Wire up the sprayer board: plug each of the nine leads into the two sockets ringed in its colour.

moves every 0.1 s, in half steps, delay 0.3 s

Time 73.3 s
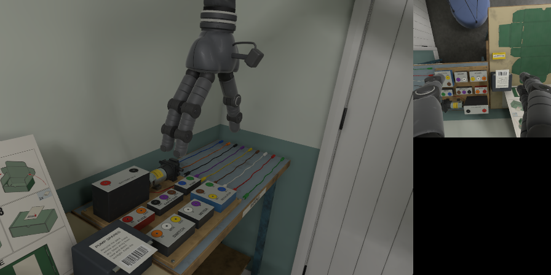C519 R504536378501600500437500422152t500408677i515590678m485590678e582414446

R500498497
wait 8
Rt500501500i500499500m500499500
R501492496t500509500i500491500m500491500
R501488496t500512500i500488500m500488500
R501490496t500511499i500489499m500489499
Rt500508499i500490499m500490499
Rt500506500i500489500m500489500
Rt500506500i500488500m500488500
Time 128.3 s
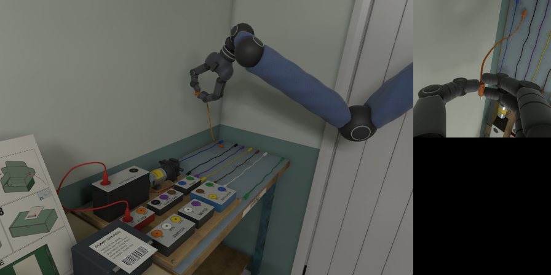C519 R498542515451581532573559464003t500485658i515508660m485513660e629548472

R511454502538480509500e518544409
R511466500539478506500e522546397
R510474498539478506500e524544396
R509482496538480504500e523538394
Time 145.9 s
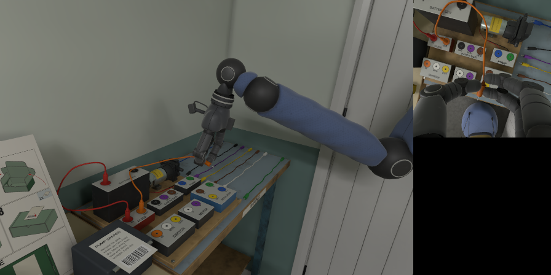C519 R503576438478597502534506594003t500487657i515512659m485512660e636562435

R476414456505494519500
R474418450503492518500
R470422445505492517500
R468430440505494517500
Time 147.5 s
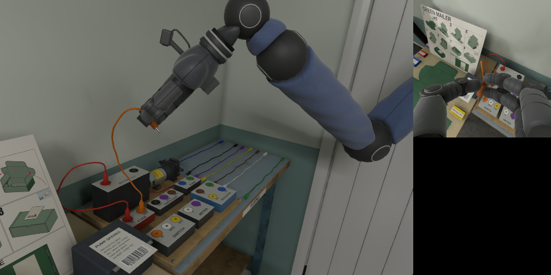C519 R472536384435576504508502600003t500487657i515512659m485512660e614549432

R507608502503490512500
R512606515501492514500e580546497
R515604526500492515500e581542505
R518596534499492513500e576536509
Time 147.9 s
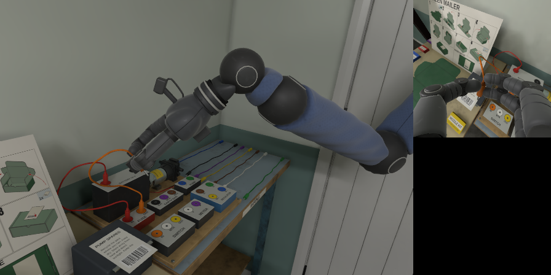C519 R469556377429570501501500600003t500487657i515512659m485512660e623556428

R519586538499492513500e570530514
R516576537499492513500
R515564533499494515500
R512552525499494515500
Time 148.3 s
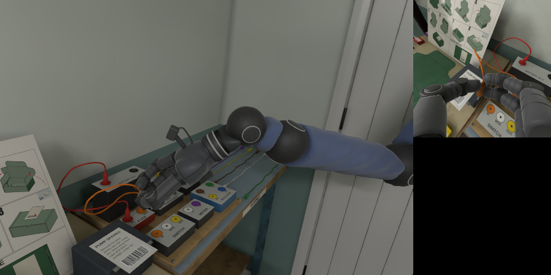C519 R472578383422563496495500600003t500487657i515512659m485512660e639564429

R509540518499494513500
R506530510498496511500e522506517
R504518505499498509500
R503510501
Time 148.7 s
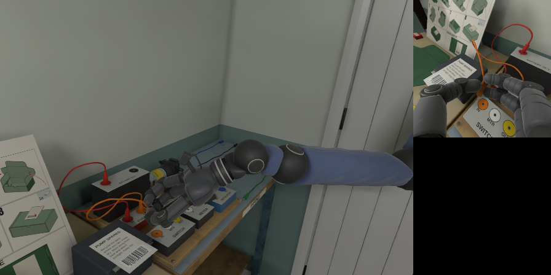C519 R474591390417554492490500600003t500487657i515512659m485512660e652569433

hold
hold
hold
R500506496520488503500
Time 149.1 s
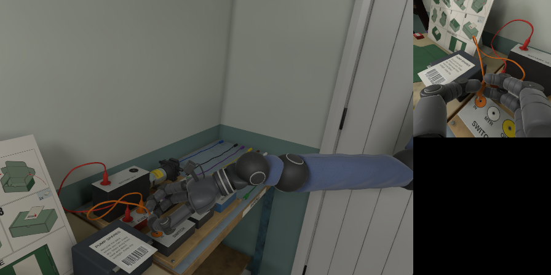C519 R475595391414550490489500599003t500487657i515512659m485512660e655570435

R500514496539476506500t500505498m500494497
R501510497529482504500i500497498
Rt500504498
R500500496i500497499m500495498
R499504498
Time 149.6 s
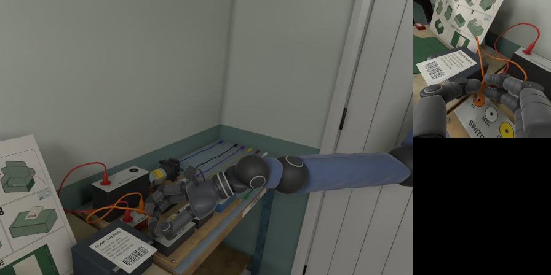C519 R475597390414550490480485597003t500487657i515512659m485512660e653569441

R499504498
R500504500
R506500500
R514496499
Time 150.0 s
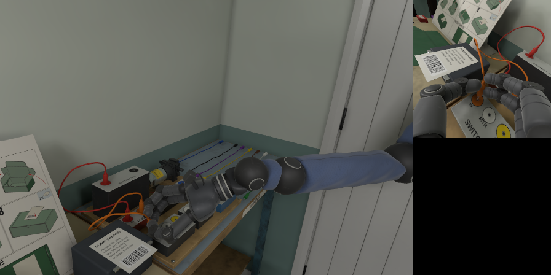C519 R474598390414550490478481596003t500487658i515513660m485512661e653568442

R517498500t500504498e508500510
R517498500e509500512
R517502500
R517506500
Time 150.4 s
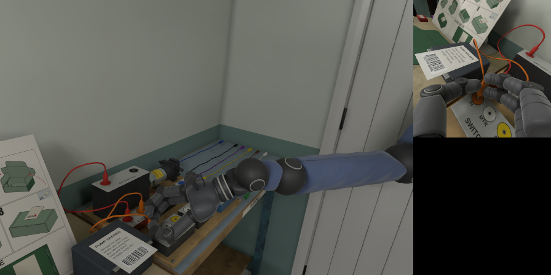C519 R475598390414550490478481596003t500487658i515512660m485512661e654568442

R515506501
R515504501501502497500
R511502500499504486500
R506500500494506472500t500506497m500495497
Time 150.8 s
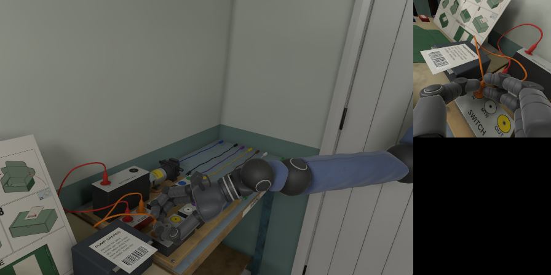C519 R478599391414550490478481596004t500485659i515511658m485512661e656569444

R501498497493508464500
R499498498494510462500
R499496498494510464500i500497500
R499496498494512464500m500499500
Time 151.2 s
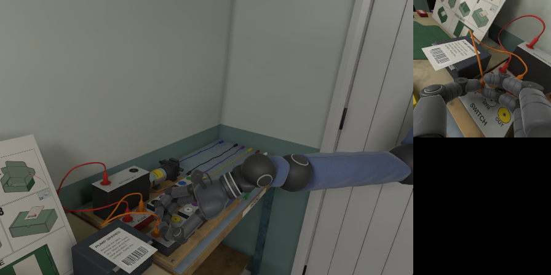C519 R481599391417556491478484596001t500486659i515511658m485509659e655569441

R499496498496512463500
R499498498497512465500
R501504497498508479500
R501512497
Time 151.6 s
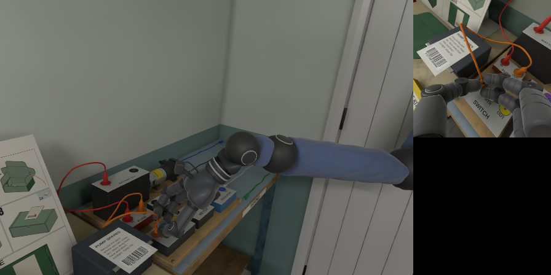C519 R481599391437577493484496599000t500487659i515511658m485507658e646567429

R503518501e493498509
R503524501e495498510
R502526499e498500505
R504526499501500497500e499500503
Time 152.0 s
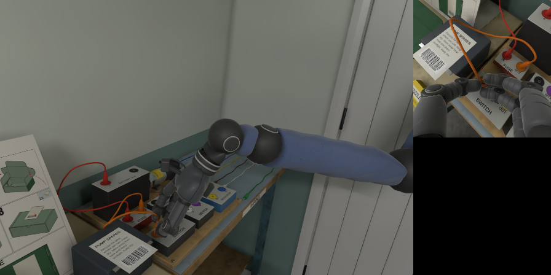C519 R481600391449586494489500599000t500488658i515511658m485506658e639565421

R506526498
hold
hold
R506516498i500498503m500501500
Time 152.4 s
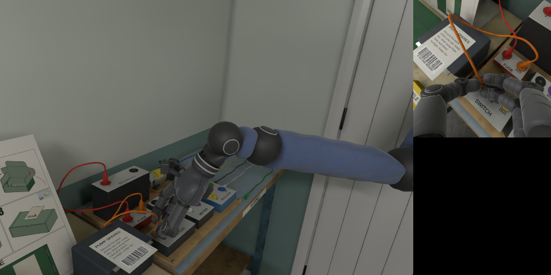C519 R480601391449586494489500599000t500487658i515511656m485506658e639564422

R506506498t500499500i500503504m500506502
R506504498t500493501i500508504m500512502
R506502498t500491501i500510504m500513502
Rt500492501i500511505
R506498498t500496500i500511505m500504500
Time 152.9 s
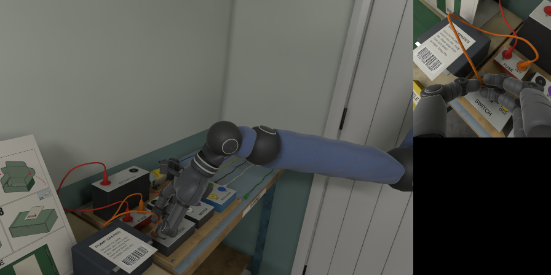C519 R480601391450587494489500599000t500487658i515511656m485508658e638564421

R510490498i500511506
R514478499i500505503
R515466500i500499500
R516456507500502500500i500497498
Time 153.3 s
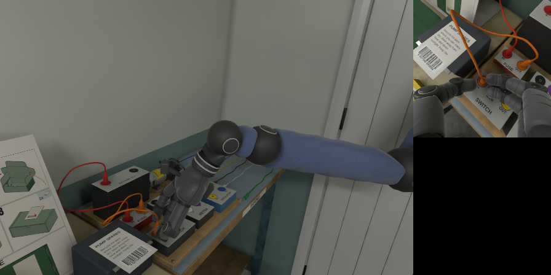C519 R481601391451587495489500599019t500478659i515519659m485520660e639565421

R520440529496518495500i500497498
R525428553492538490500
R522438567489550489500
R518456573489554489500
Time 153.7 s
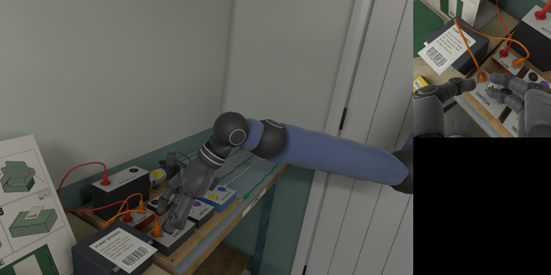C519 R484595392450587495489500599021t500477659i515522661m485520660e641565421

R515468576487558490500
R511476577486560491500
R509484574484558493500
R510490569485558495500
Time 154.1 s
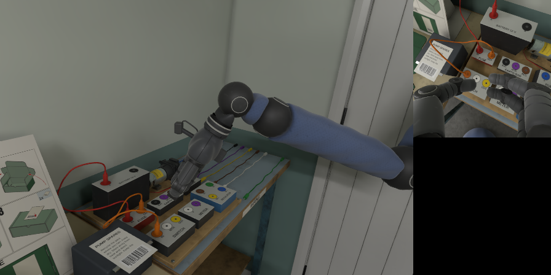C519 R489582406456590503523508597021t500477659i515521660m485520660e639564426

R508494565485558495500
R507496568483556496500
R506500566481556496500
R506502564481556497500e487492510
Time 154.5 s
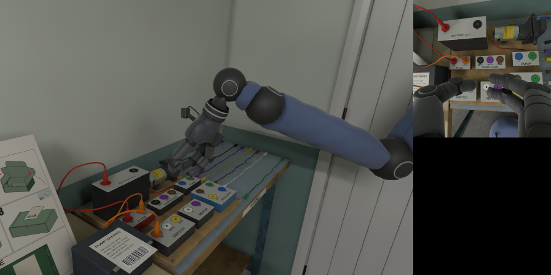C519 R491579423464593509563517576021t500477659i515521660m485520660e635562435

R506504564481556497500
R506508564480554497500
R505510569478554498500
R506516571477554496500
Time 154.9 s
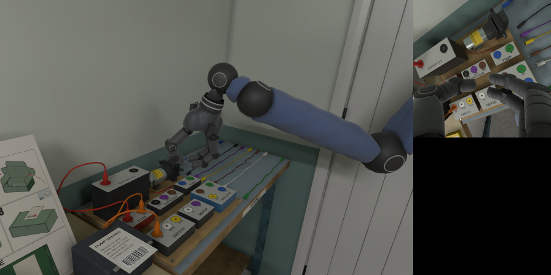C519 R492580438471595510589523539021t500477659i515521660m485520660e632560439

R508522576476552494500
R507528583477550490500
R505540590475548484500
R505554590474542478500
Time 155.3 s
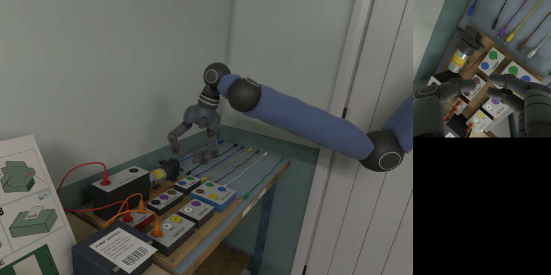C519 R494583454477597503597523495021t500477659i515521660m485520660e629558438

R504564569481528469500
R499566548487514462500
R500552528491506467500
R504530511497502482500
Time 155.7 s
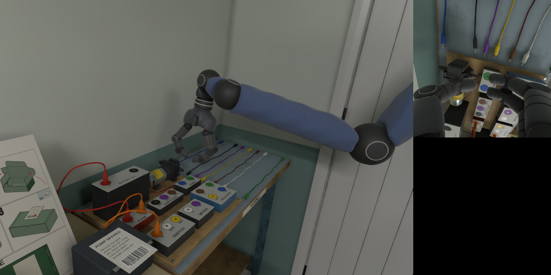C519 R495593474487599489590507457021t500477659i515521660m485520660e620553439

R506512500
R503500497502500499500
hold
hold
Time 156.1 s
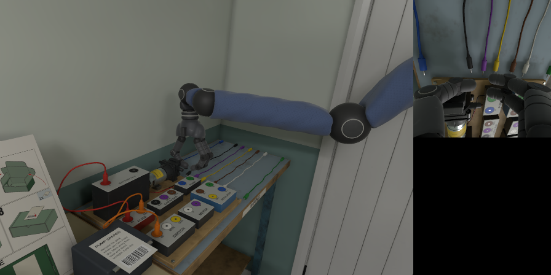C519 R495606481509598481586483451021t500477659i515521660m485520660e607542446

R502498499
hold
R503500497501500502500
R505516496504500505500
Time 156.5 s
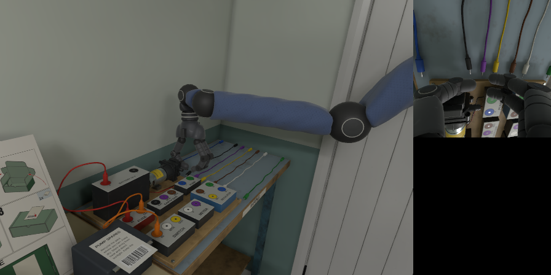C519 R496606481510598482585482451021t500477659i515521660m485520660e607541446

R505530496505500507500
R504530499
R505522502e483488496
R507510508e482484503
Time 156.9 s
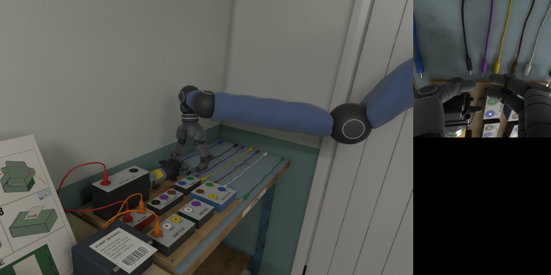C519 R496608481508598483586484451021t500477659i515521660m485520660e608543445

R507500512
R508494516t500501500
R509496518
R509496518
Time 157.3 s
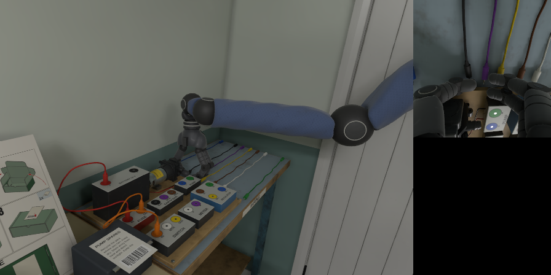C519 R496614482506598484586486451020t500478659i515521660m485520660e608543444

R508492514
R505480507
R501470504503498501500
R497474520510490505500
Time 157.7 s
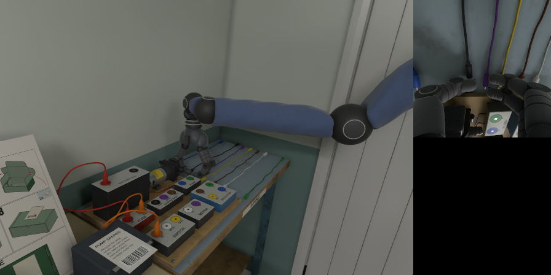C519 R498614486506598484586486451019t500479658i515521660m485520660e608543446

R496486540516484509500
R495494547519480510500
R495496543519480510500
R499494524513488506500
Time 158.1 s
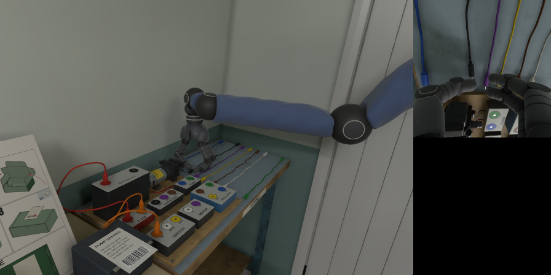C519 R498610489505599488588489453019t500479659i515521660m485520660e610543449

hold
R501496497
hold
R501500497
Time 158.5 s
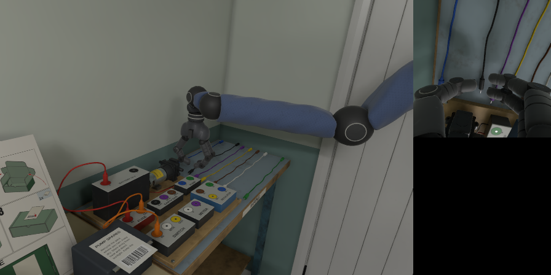C519 R496609498500600500593500464019t500479659i515521660m485520660e613545451

R500510494t500503498i500497499m500497499
R501518491500498500500t500500499i500499500m500499500
R502520493t500505498i500496498m500496498
R501520497t500509496i500493497m500493497
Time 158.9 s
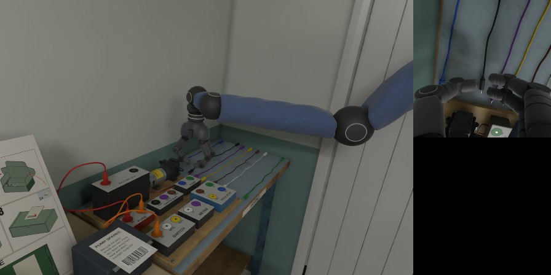C519 R496610498500600500593500464019t500479659i515521660m485520660e613545451

R501518497t500501500i500498500m500498500
R501512497t500496503i500502502m500502502
Rm500504502
Rm500504502
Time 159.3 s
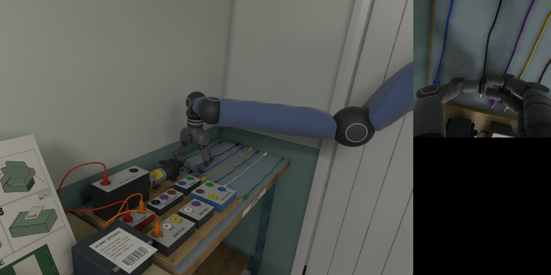C519 R496615497500600500594500465010t500484656i515517658m485516658e612545449

Rm500504502
Rt500498501i500502501
hold
Rt500505501i500496501m500496501
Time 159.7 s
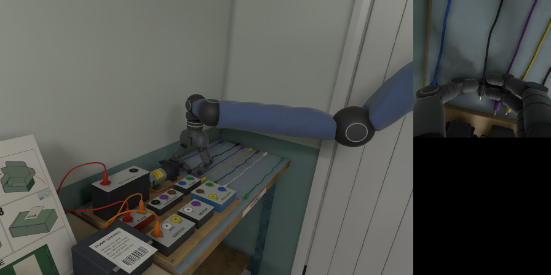C519 R496616497500600500594500465014t500481658i515517659m485517659e612545448

hold
Ri500495500m500495500
Rt500504500i500495500m500495500
Rt500498500i500495500m500499500
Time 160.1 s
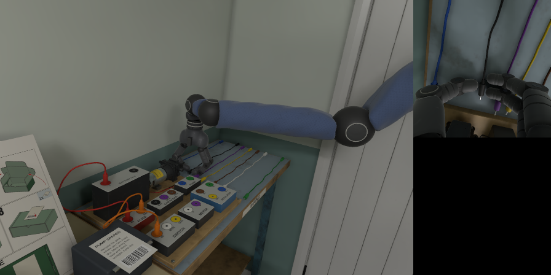C519 R496616497500600500594500465014t500481658i515518660m485518660e612545448

Rt500498500i500495500
Ri500494500m500501500
Ri500495500
Ri500495500
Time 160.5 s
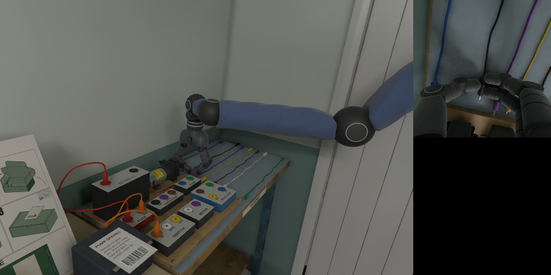C519 R496616497500600500594500465005t500485659i515513660m485514660e612545448

Rt500501500i500499500m500499500
Rt500504498i500497498m500497499
Rt500507497i500495497m500494498
Rt500508496m500494497
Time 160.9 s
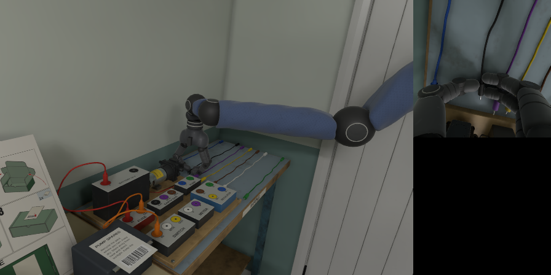C519 R496616497500600500594500465006t500483659i515509660m485514660e612545448

Ri500494497
hold
hold
hold
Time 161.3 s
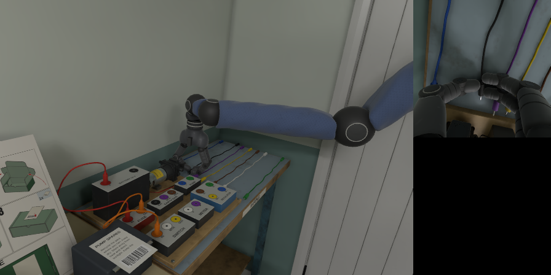C519 R496616497500600500594500465004t500485658i515509660m485513660e612545448

R504492499
R504482499501498502500
R504460499501498504500
R506436500502496506500
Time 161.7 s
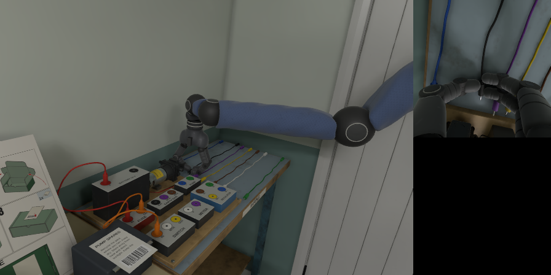C519 R496616497500600500594500465003t500485658i515509660m485513659e612545448

R514416503504492511500
R517404506507488517500
R521396509508486520500
R524392512511484522500
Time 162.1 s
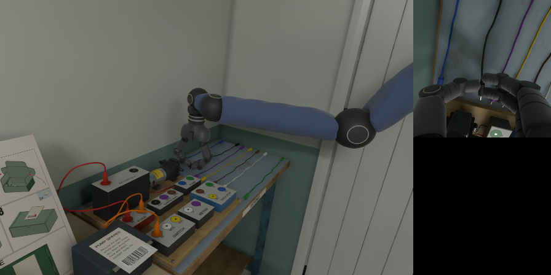C519 R496609497498600501594503467003t500485658i515509660m485513659e615547450

R527392515513482523500e547528505
R528394517514482525500e544526498
R531394518516482524500e537520501
R531394520517484521500e532514505
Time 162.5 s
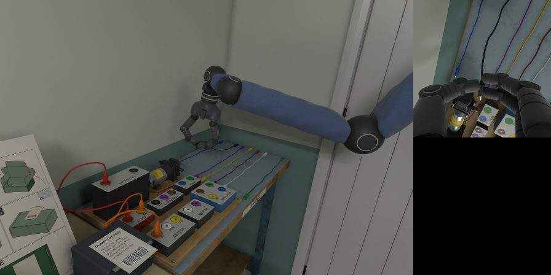C519 R500587499482598507596519478003t500485658i515509660m485513659e626553455

R530396521519484521500
R530396521521482520500
R529400519522482517500
R525404516523484515500
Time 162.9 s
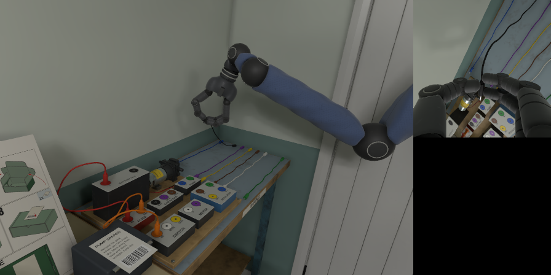C519 R506564504464592514593537494003t500485658i515509660m485513659e637558457

R523412515525484514500
R520424512526482511500
R518438508526482511500
R515450505527482509500
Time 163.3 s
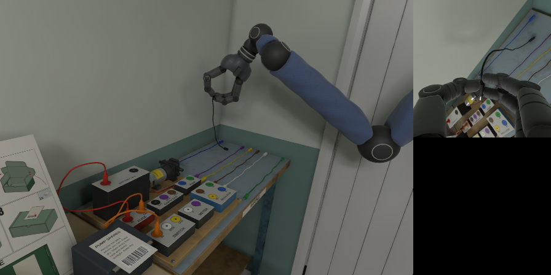C519 R511542508449583523586549513003t500485658i515509660m485513659e642560459

R513464499526482507500
R513472499526480507500
R512480498528480506500
R511482496527482504500
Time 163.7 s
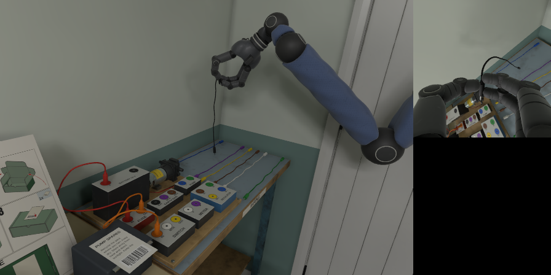C519 R515528511439573530579551535003t500485658i515509660m485513659e646562459

R512480487527482502500
R514478475527480502500
R517474466526480501500t500506497i500495497m500495498
R517466457524480501500i500494497
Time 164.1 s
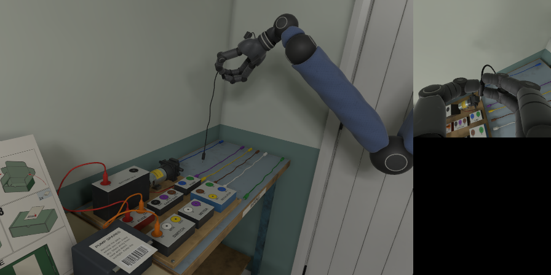C519 R517523511432565534570545556003t500485658i515509660m485513659e648565448

R519458450522480500500i500495497
R518452441521478498500i500494497
R518456437521478498500
R518466431519480499500t500507497m500494498
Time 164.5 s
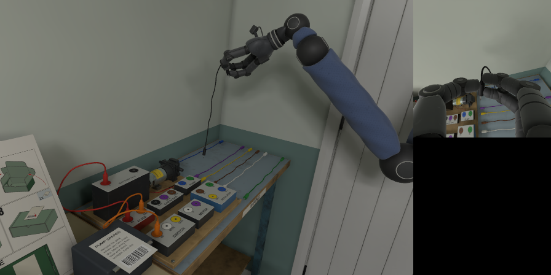C519 R520518505426557535560532574003t500485658i515509660m485513660e652568440

R520482424517480500500
R520494419514478499500m500494497
R518498414513478499500i500493497
R516498414513480499500e507506403
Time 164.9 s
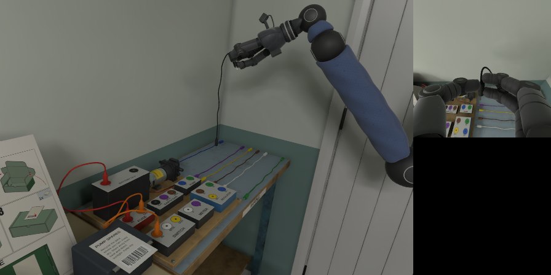C519 R523509491421553532547519586003t500485658i515509660m485513660e656570439

R515498417510482498500e513506428
R514498420508482499500e514504443
R511498425506484500500e513504450
R508496428506486500500t500506497e512504459
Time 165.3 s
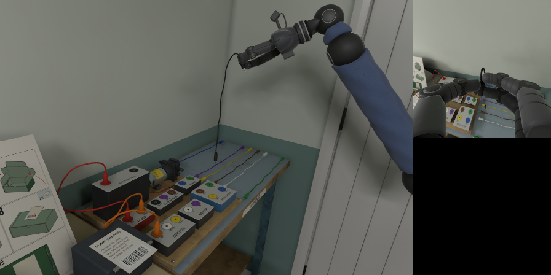C519 R527509473417551524533509594003t500485658i515509661m485513660e661572425

R508498439506488500500i500494497m500495498e510502466
R507496448504490500500m500494497e502500450
R504504455502492499500m500495498e503500443
R503516464502494499500e514502447
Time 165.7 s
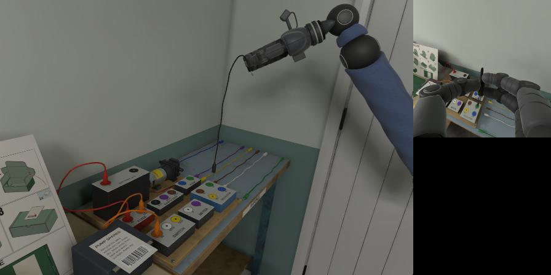C519 R530509457415550517522503598003t500485658i515509661m485513660e667574423

R504532466500494500500t500505498e531504458
R502540473t500506497e542508492
R491532478500498500500e525504516
R475518486e499500535
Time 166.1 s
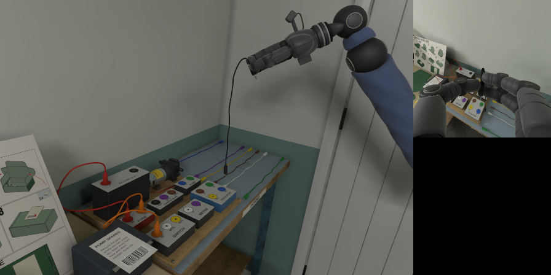C519 R531511448414550514516500599003t500485658i515509661m485513661e671575420

R447516480m500494497e473496519
R426526471500498500500e463492525
R420534471t500507497i500493496e462492517
R420540471500496500500t500508496m500493496e461494489
